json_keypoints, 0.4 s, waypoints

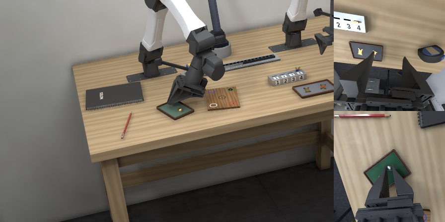R 376 -295 34, -2 -48 -88, -100 9 -3, 15. L 398 293 109, 2 -2 -100, 7 100 -2, 75. Camera 2049 -587 915, -87 14 -48, 22 97 -12
{"right": {"points": [377.6, -237.4, 139.3, 392.9, -296.5, 34.6, 358.3, -293.5, 33.6]}, "left": {"points": [395.1, 295.6, 228.9, 401.2, 340.2, 108.0, 394.7, 245.5, 110.0]}}

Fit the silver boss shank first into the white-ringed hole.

{"right": {"points": [386.0, -224.0, 175.4, 412.0, -270.0, 66.6, 381.5, -263.9, 61.3]}, "left": {"points": [395.1, 295.5, 229.0, 401.2, 340.1, 108.0, 394.7, 245.3, 110.1]}}
